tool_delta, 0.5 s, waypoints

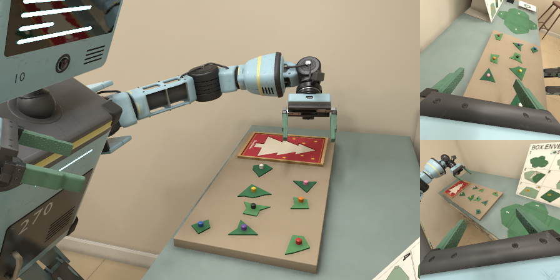R -215 226 484, 77 50 39, 43 3 -90, 110. L 239 384 919, -16 63 -76, -98 0 21, 110. Base. Camera 522, -2 38 92, 100 5 0

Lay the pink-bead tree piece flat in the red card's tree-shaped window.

R500500500 L492501515505494496460 B500500500
